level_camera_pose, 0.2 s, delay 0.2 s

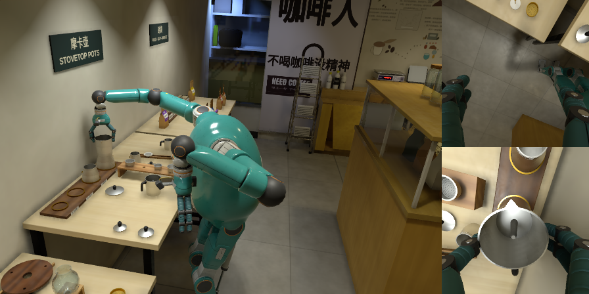R -608 701 1691, 0 100 1, -100 0 -10, 83, tips 0 -54 145, 12 46 147, -12 46 146. L -91 624 904, 0 100 -1, -23 1 97, 126, tips 0 75 145, 12 -74 147, -12 -74 147. Base. Camera 1734, 2 39 92, 100 -5 0
R348675673500600501400500490083t500500500i500500500m500500500 L477656476500600499477501597126t500500500i500500500m500500500 B500500500

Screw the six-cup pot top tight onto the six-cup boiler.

R348676673501600501428500569068t500528498i500477498m500478498
